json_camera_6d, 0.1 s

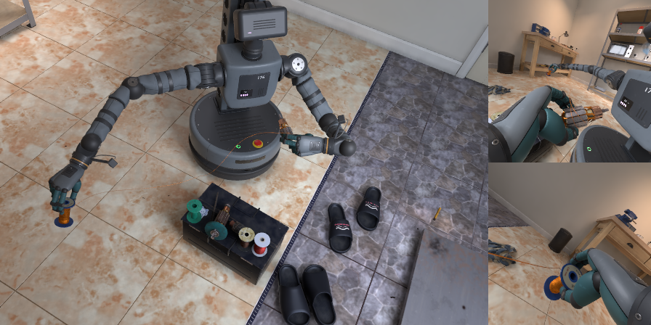R -574 143 1327, -29 89 35, -29 27 -92, 27, tips 16 24 123, 24 70 125, 6 64 125, -10 43 55, -22 42 50. L 162 -98 1545, -67 -25 70, 74 -16 65, 34, tips 11 -21 124, 23 -70 125, 6 -69 126, -10 -43 56, -22 -42 51. Camera 1595, 11 -62 -78
{"right": {"position": [-0.574, 0.143, 1.327], "rotation": [0.912, 0.370, -0.176, -0.286, 0.267, -0.920], "gripper": 0.027, "thumb": [0.016, 0.024, 0.123], "index": [0.024, 0.070, 0.125], "middle": [0.006, 0.064, 0.125], "ring": [-0.010, 0.043, 0.055], "little": [-0.022, 0.042, 0.050]}, "left": {"position": [0.162, -0.098, 1.545], "rotation": [0.047, -0.954, -0.295, 0.742, -0.164, 0.650], "gripper": 0.034, "thumb": [0.011, -0.021, 0.124], "index": [0.023, -0.070, 0.125], "middle": [0.006, -0.069, 0.126], "ring": [-0.010, -0.043, 0.056], "little": [-0.022, -0.042, 0.051]}}

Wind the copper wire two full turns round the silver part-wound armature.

{"right": {"position": [-0.575, 0.141, 1.316], "rotation": [0.910, 0.374, -0.178, -0.285, 0.252, -0.925], "gripper": 0.012, "thumb": [0.017, 0.050, 0.116], "index": [0.022, 0.055, 0.121], "middle": [0.006, 0.052, 0.120], "ring": [-0.010, 0.043, 0.055], "little": [-0.022, 0.042, 0.050]}, "left": {"position": [0.166, -0.092, 1.553], "rotation": [-0.016, -0.984, -0.180, 0.785, -0.124, 0.607], "gripper": 0.019, "thumb": [0.018, -0.057, 0.112], "index": [0.021, -0.054, 0.120], "middle": [0.006, -0.053, 0.119], "ring": [-0.011, -0.043, 0.056], "little": [-0.021, -0.041, 0.052]}}
